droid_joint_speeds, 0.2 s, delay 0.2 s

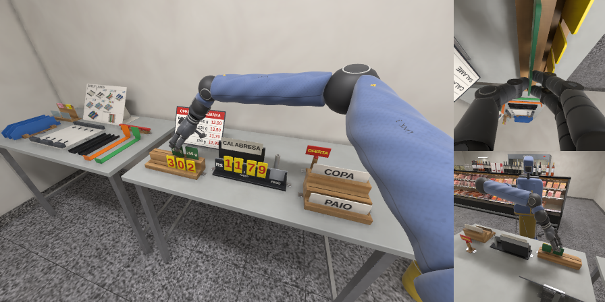R joints 104 10 -102 81 -47 14 6, 887 274 976, 16 55 -82, -96 28 0, 0, tips 0 -11 177, 15 11 178, -15 11 178. Torso joints 575. Base. Head 2 32. Camera 148 1 1413, 85 3 -53, 4 -100 0

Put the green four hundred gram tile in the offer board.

[0.15, 0.08, 0.13, 0.17, -0.12, 0.00, 0.11, 1.00, 0.000, 0.000, 0.000, 0.000, 0.000, 0.000, 0.000, 0.000, 0.000, 0.000, 0.000, 0.000, 0.00, 0.00, 0.00]
